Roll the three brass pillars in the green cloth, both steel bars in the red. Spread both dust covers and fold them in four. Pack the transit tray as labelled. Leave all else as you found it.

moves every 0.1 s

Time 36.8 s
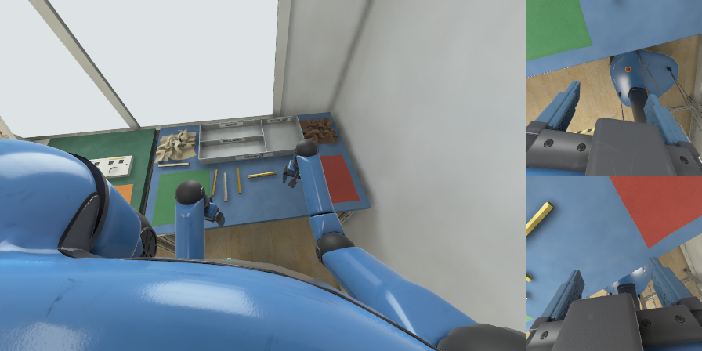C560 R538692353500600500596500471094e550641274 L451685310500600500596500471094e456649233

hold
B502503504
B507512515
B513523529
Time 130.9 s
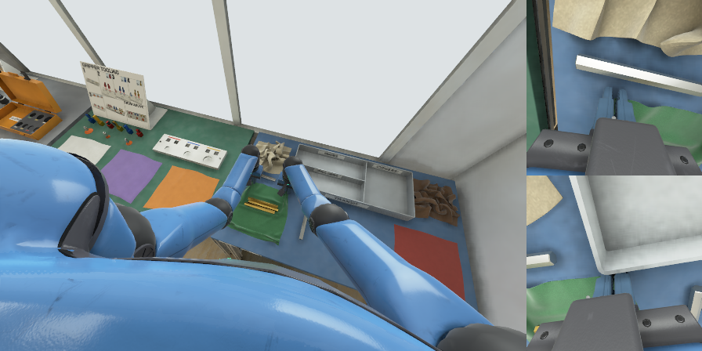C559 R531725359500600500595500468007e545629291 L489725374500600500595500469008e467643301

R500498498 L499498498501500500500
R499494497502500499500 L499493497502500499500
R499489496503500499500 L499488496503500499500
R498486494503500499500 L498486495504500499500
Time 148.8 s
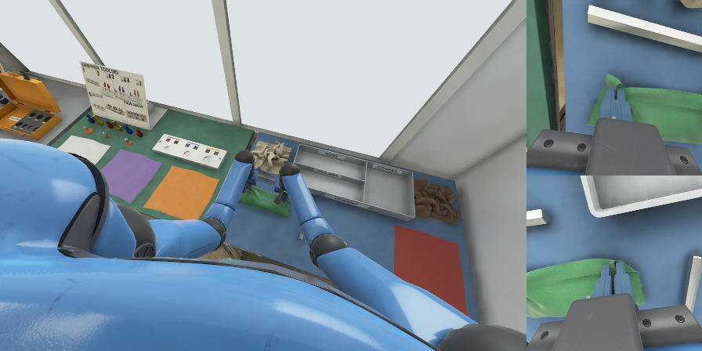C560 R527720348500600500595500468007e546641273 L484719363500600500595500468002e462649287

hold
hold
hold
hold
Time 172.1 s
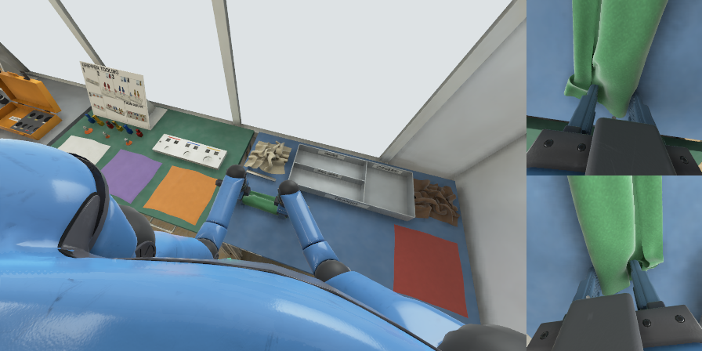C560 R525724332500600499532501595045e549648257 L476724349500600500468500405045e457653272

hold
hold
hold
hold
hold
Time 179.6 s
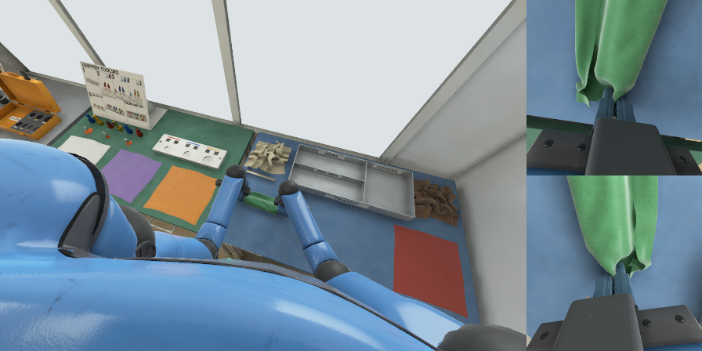C559 R525724332500600500532500595007e549649257 L476724349500600500468501405007e457653272

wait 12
R500499500 L500500500
R500498500 L500499500
R500497500 L500497500
R500496500 L500495500
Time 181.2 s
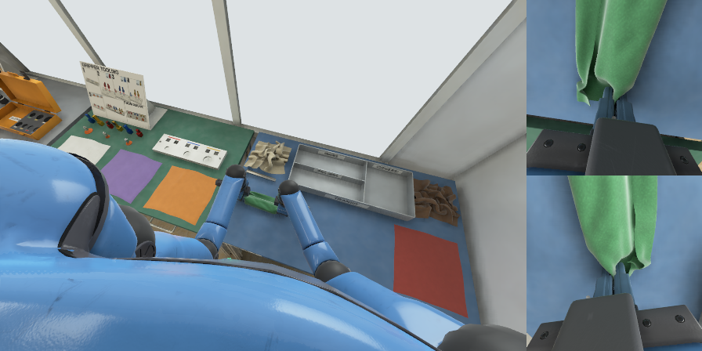C560 R525724332500600500532500595007e549649257 L476724349500600500468500405007e457653272

R500494500 L500493500
R500492500 L501493500
R499492500 L501492500
R499492501 L501492499
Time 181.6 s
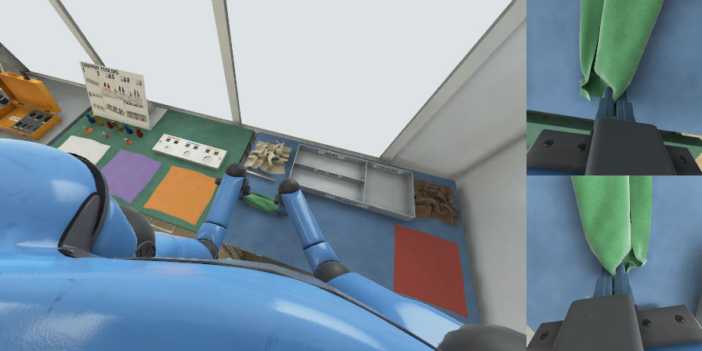C560 R525721332500600500532500595006e549649257 L476721349500600500468500405007e457653272

R500492501 L500492500
R500492500 L500492500
R500491500 L501492499
R499491500 L501493499
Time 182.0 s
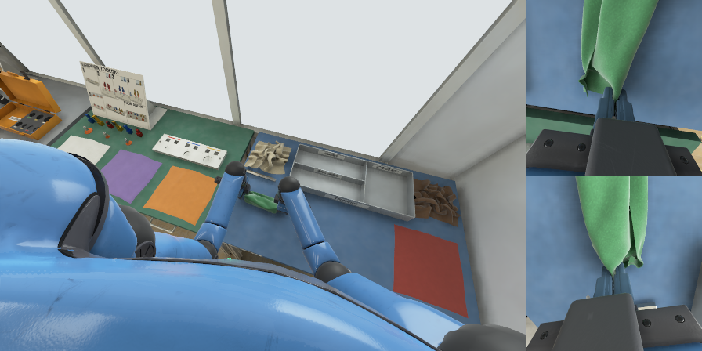C560 R525718332500600500532500595006e549649256 L477717349500600500468500405007e457653271

R500493500 L500494500
R500495500 L500495500
R500496500 L500496500
hold
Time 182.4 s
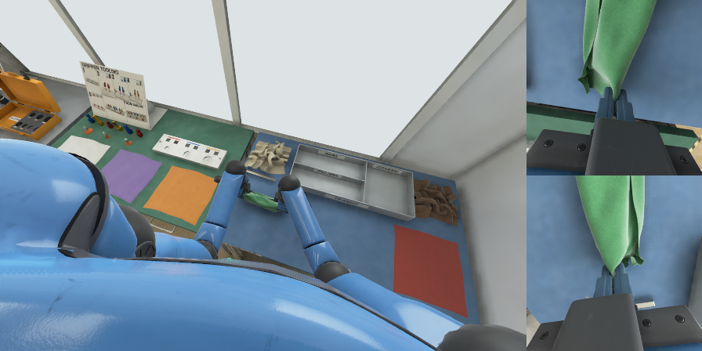C560 R525715332500600500532500595006e549649256 L477715349500600500468500405007e457653271

hold
hold
hold
hold
hold
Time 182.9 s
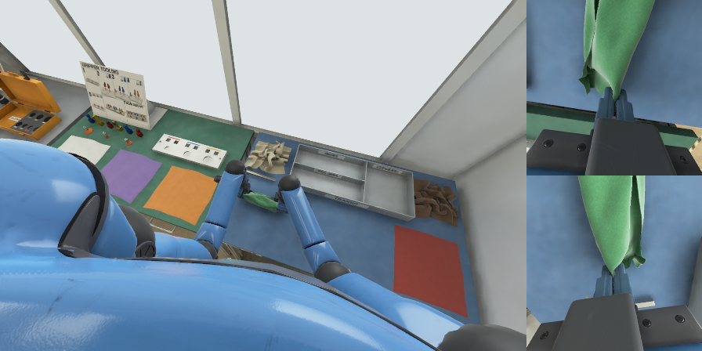C560 R525715332500600500532500595006e549649256 L477715349500600500468500405007e457653271

hold
hold
hold
hold
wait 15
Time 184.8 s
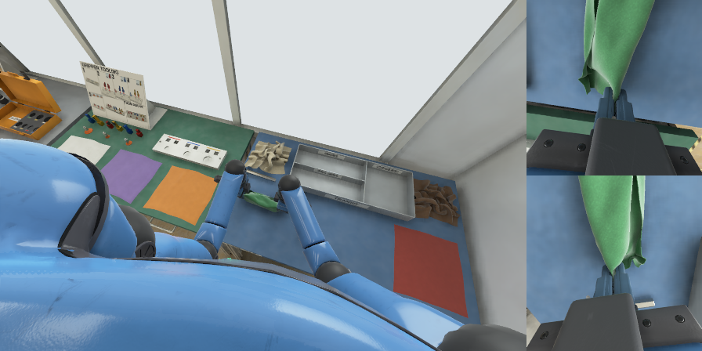C560 R525715332500600500532500595006e549649256 L477715349500600500468500405007e457653271

R499499498499500501500 L499499497499500501500
R497498495498500501500 L498498495498500501500
R495497491497500501500 L495497491497500501500
R492497487496500501500 L492497487496500501500
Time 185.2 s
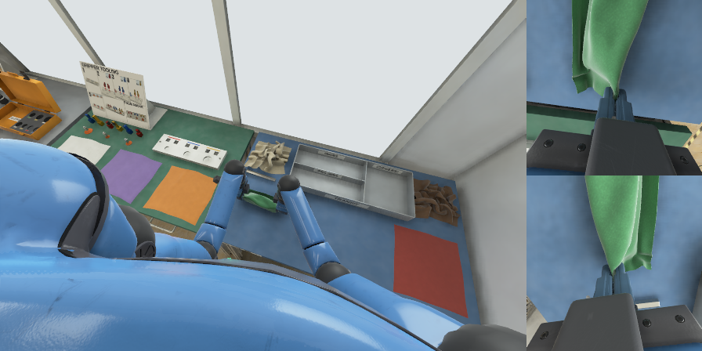C560 R523715329499600496532504595006e549649256 L475715346499600497468497405006e457653270

R490496483494500502500 L490497483494500502500
R489495481493500502500 L489496481493500502500
R489496481493500502500 L488496480493500503500
R488496481493500503500 L488496480493500503500
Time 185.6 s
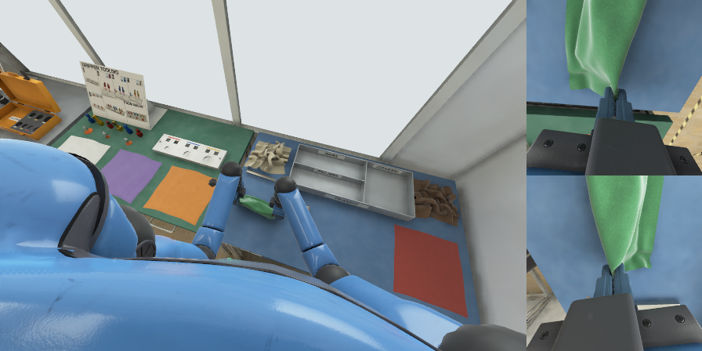C560 R518713321496599486531514594006e548649254 L470713338495599487469486406006e456653268

R489495481493500503500 L488495480493500502500
R489495481493500503500 L488496480493500502500
R488495480493500502500 L488496480492500503490
R489495480493500502500 L489495480493500503500
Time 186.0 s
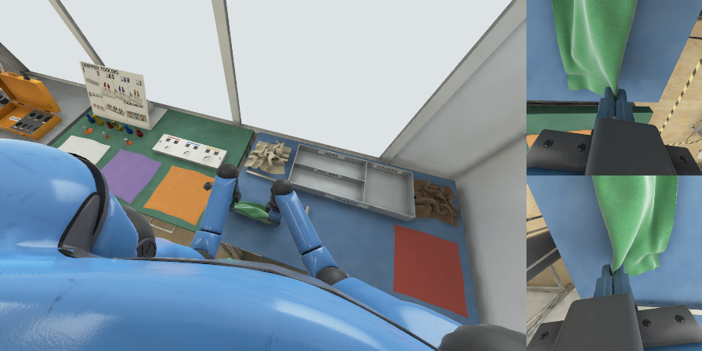C560 R513711313492597476531525592006e548650253 L465712329492597476469475408006e455653265

R490496483493500502500 L490496483494500502500
R492497486495500502500 L491497486494500502500
R494497490496500502500 L494497490496500502500
R496498494 L496498493498500501500
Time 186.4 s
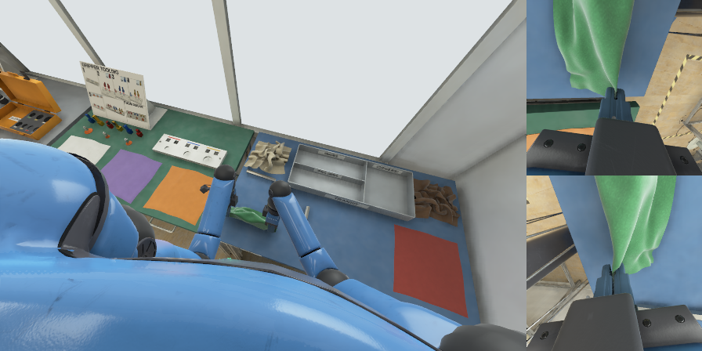C560 R510710307490595469530532590006e548650252 L462710324490595470470468410002e455653263

hold
R500499499
hold
hold
hold
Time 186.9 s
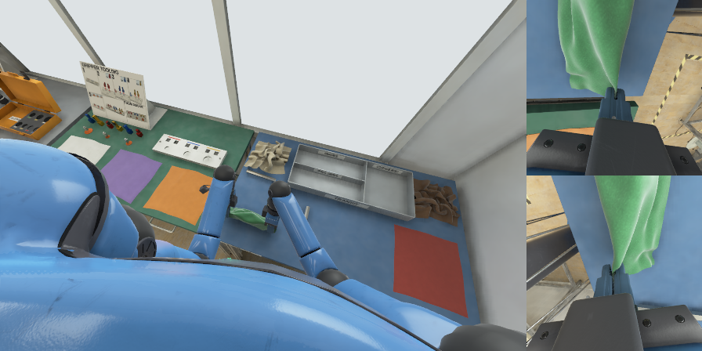C560 R510710307490595469530533590006e548650252 L461710323490595469470468410002e455653262

R501500501 L500500501
R501501502 L501501502
R502502505 L502502505
R503503507 L502503507
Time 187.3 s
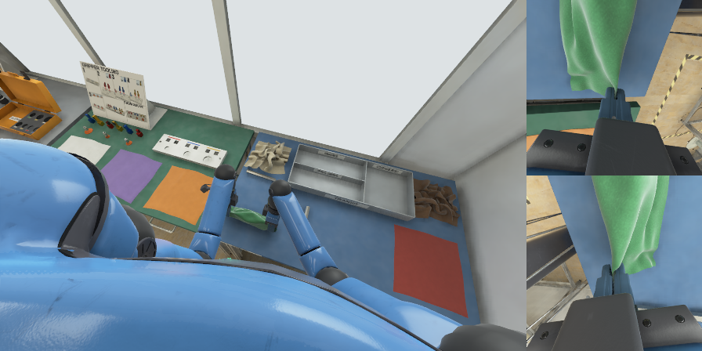C559 R511711309489595469530533590006e547650253 L462711325490595469470468410002e455653264

R503504508 L502504508
R503504508 L503504509
R503504508 L503504509
R503504508 L502504508
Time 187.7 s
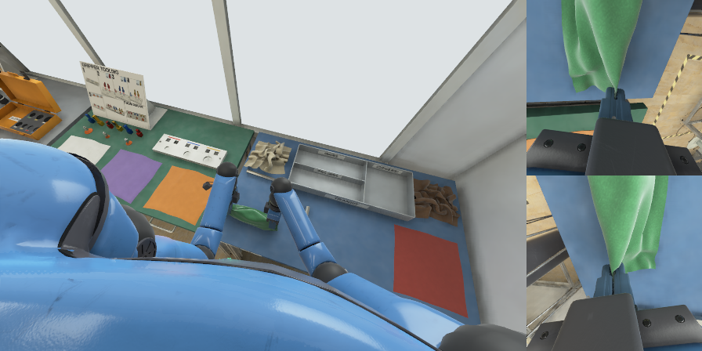C560 R512713312489594469530533590006e547649256 L463713329490595469470468410002e456653268

R502504507 L502505507
R502505507 L502505507
R502506507 L502505506
R502506506 L502505506
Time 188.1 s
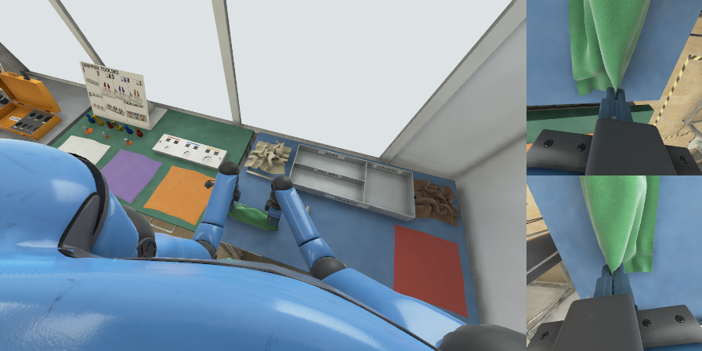C560 R513716315489594469530533590006e546648259 L464716332490595469470468410002e456653271

R502505506 L502505506
R502505505500500500522 L502505505500500500526
R502505504 L502504504
R501503503 L501503503
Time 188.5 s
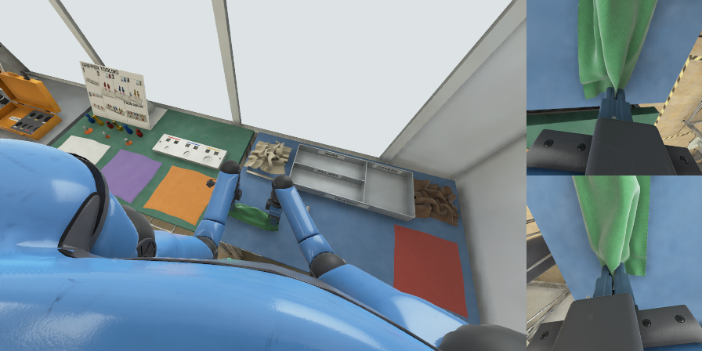C560 R514718318489594469530533590014e546647262 L465718334490595469470467410003e457652274

R501501502
L500500501
R501499502 L501499502501500500500
R501498503502500499500 L501498503502500499500
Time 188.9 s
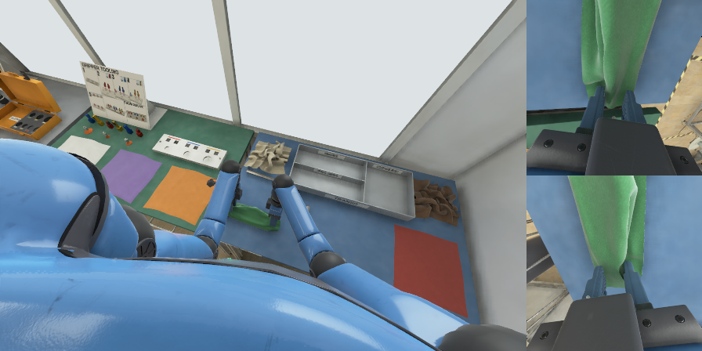C559 R514718319490595469530532590028e546646263 L465718335490595470470468410028e457652274

R501496504504500499500 L502496504504500499500
R500494504506500498519 L502494504506500498519
R499491502509500497500 L502491501509500497500
R498489500512500496534 L501489498512500496534
